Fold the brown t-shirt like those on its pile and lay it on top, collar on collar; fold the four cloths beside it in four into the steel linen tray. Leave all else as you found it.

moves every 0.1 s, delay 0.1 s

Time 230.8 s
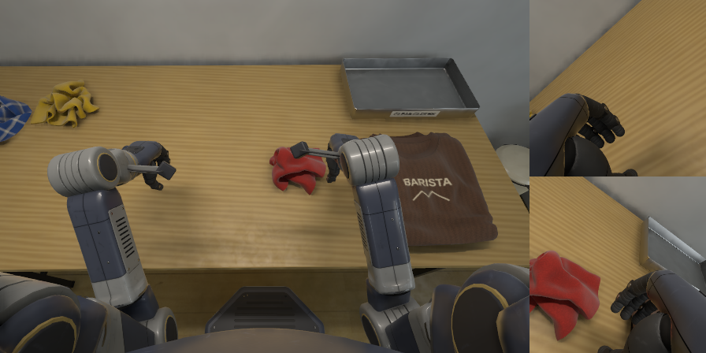C560 R535632331500600500519500598040t515519625i521575626m504574625r487575622l472577609e551630249 L434633327500600500497500400040t515481624i521426625m504426625r488425621l473423609e444630243 E500560

R494501501500502500500t500501500i500499500r500498500l501498500
R485503503500504500500t500506499i500497499m500499499
R477505506500506500500t500502500i500498500m500498500
R472506508500507500500t500505499i500497500l500499500
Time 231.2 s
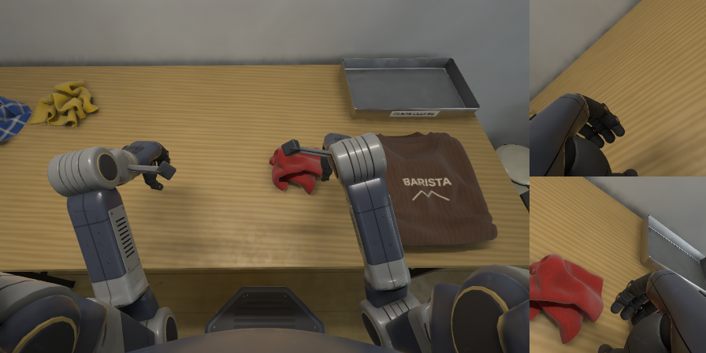C560 R529633333500600500524501597035t515523624i521573625m504573625r487573622l473576609e551630253 L434633327500600500497500400040t515481624i521426625m504426625r488425621l473423609e444630244 E500560

R469508509500509500500t500509499i500495500m500498500
R468509508500510500500t500498500i501500500m500499500
R471509507501510500500i500502500
R475510505501510500500t500494501
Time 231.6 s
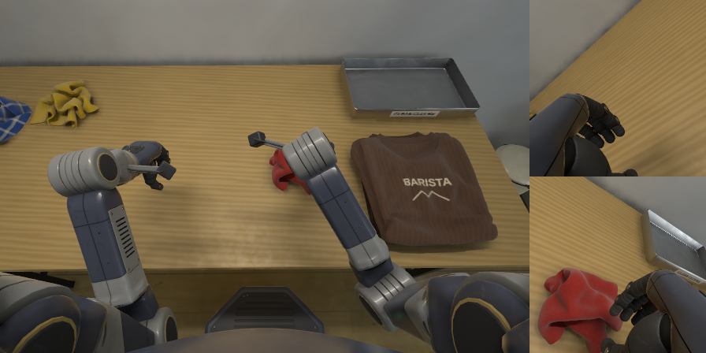C560 R516637337500600500538500593033t515524624i521571625m504572625r487573622l473575609e550628263 L434633327500600500497500400040t515481624i521426625m504426625r488425621l473423609e444630243 E500560

R479511504500511500500m500501500
R482511503500512501500
R485512501500514501500
R488512501500515500500
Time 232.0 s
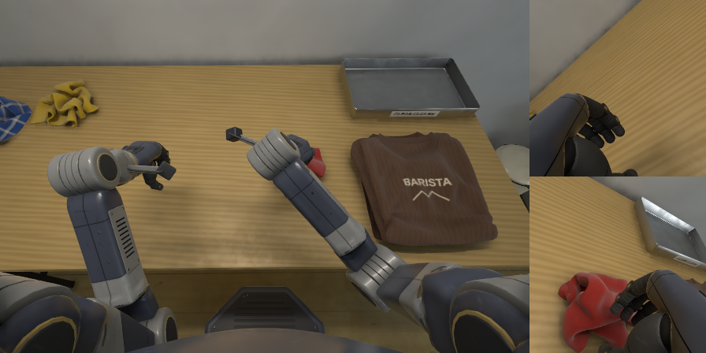C560 R507643338500600500554500584036t515522625i521573625m504573625r487573622l473575609e547626270 L434633327500600500497500400040t515481624i521426625m504426625r488425621l473423609e444630243 E500560

R491511501500515500500
R493511500500514500500
R496509499500510500500
R498506499500507500500
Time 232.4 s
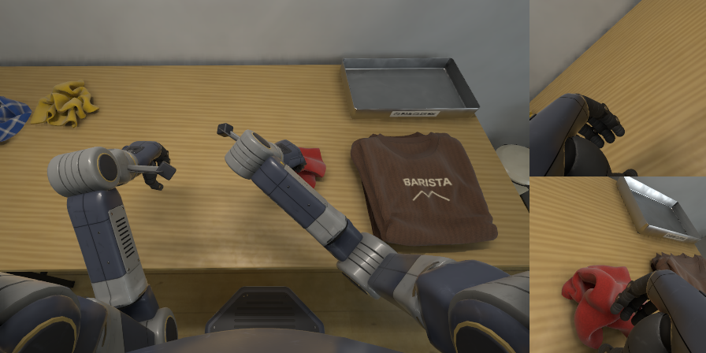C560 R504647339500600500570500571036t515522625i521573625m504573625r487573622l473575609e543624274 L434633327500600500497500400040t515481624i521426625m504426625r488425621l473423609e444630243 E500560

hold
hold
hold
R502503498t500504500i500495500m500495500r500495500l500495500
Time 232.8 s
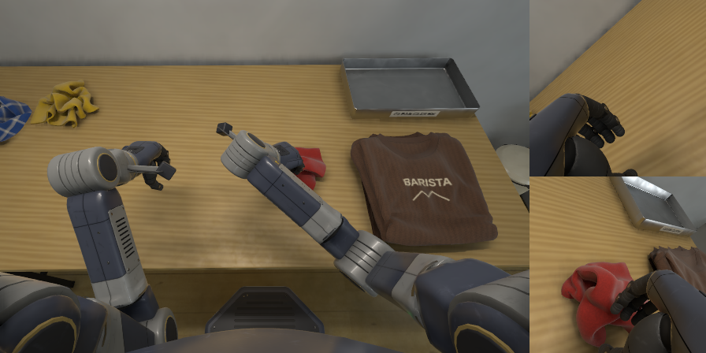C560 R504648339500600500572500569036t515522625i521573625m504573625r487573622l473575609e542624274 L434633327500600500497500400040t515481624i521426625m504426625r488425621l473423609e444630243 E500560

R503507497501500499500
R504511496502500499500t500502500i500499500m500501500
R505514496502500498500t500509498i500497499m500499499l500499500
R505516496502500497500t500501500i500499500m500499500
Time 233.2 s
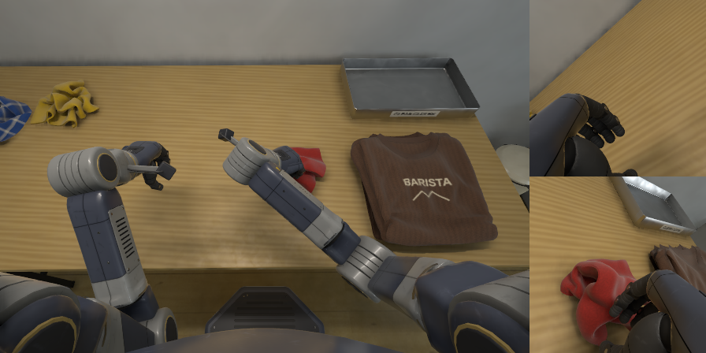C560 R505653338502600502572497569029t515526624i521569625m504571625r487568622l472570609e543626271 L434633327500600500497500400040t515481624i521426625m504426625r488425621l473423609e444630243 E500560

R504518496503500497500
R503519497503500498500
R501519498502500498500
R500517499
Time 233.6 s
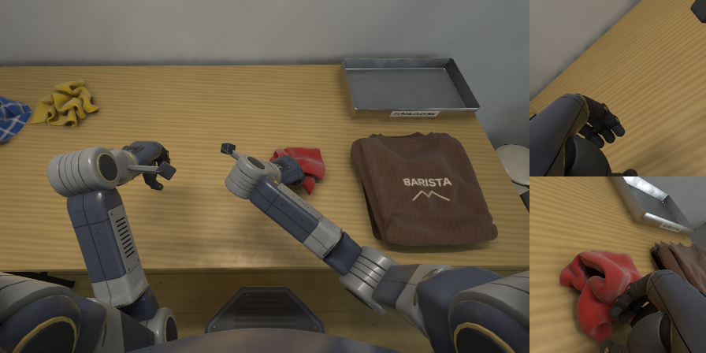C560 R507661337506600505572492569026t515526624i521568625m504568625r487568622l472570609e544627267 L434633327500600500497500400040t515481624i521426625m504426625r488425621l473423609e444630243 E500560

R501515499501500500500
R501513499
R500512498
R500511497
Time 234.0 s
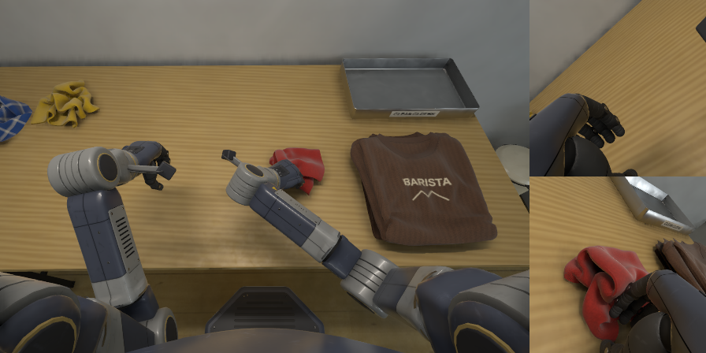C560 R507664339506599508572490568026t515526624i520567625m504568625r487568621l472570609e545627267 L434633328500600500497500400040t515481624i521426625m504426625r488425621l473423609e444630244 E500560

hold
Ri501501501
Rm500501501
Rt500504500i501502501m500497501r500496500l500496500
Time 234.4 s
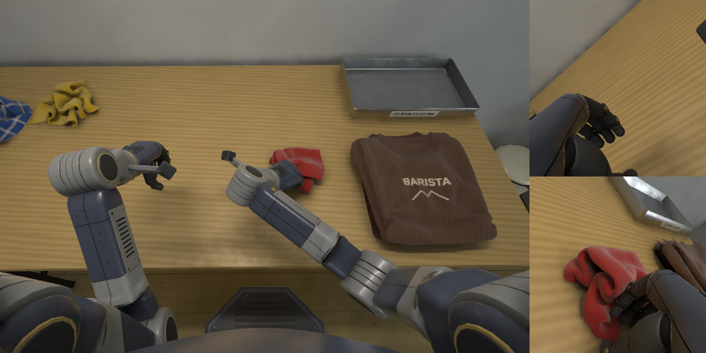C560 R507664338507599509572489568026t515526625i521568625m504568625r487568622l472570609e545627267 L434633328500600500497500400040t515481624i521426625m504426625r488425621l473423609e444630244 E500560

Rt500505500m500496501r500495500l500495500
Rt500505500m500495500r500495500l500495500
Rt500505500m500494500r500495500l500495500
Rt500505500m500494500r500495500l500495500
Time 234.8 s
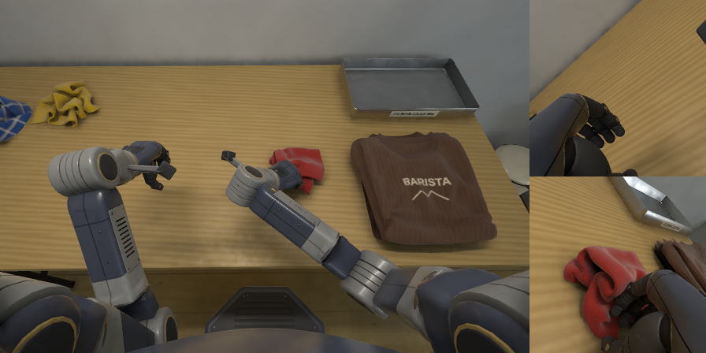C560 R507664338507599509572489568018t515532625i521568625m504562626r487562622l472565609e545627267 L434633328500600500497500400040t515481624i521426625m504426625r488425621l473423609e444630244 E500560

Rt500505500m500494500r500495500l500495500
Rt500505500m500494500r500495500l500495500
Rt500505500m500493499r500495500l500495500
Rt500505500m500493499r500495500l500495500
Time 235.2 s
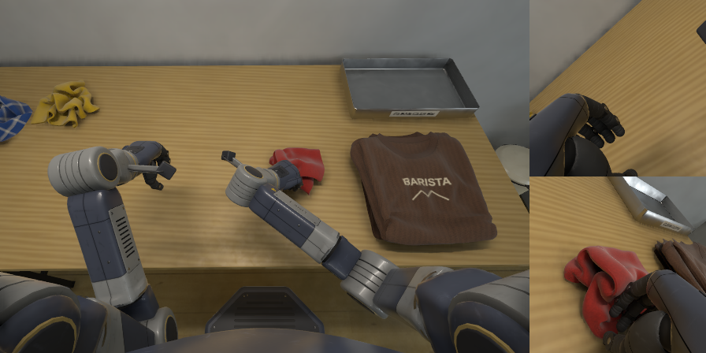C560 R507664338507599509572489568009t515538625i521568625m504555626r487556622l472558609e545627267 L434633328500600500497500400040t515481624i521426625m504426625r488425621l473423609e444630244 E500560

Rt500505500m500494500r500495500l500494500
Rt500505500m500495500r500495500l501494500
Rt500506500m500495500r500495500l501494500
Rr500495500
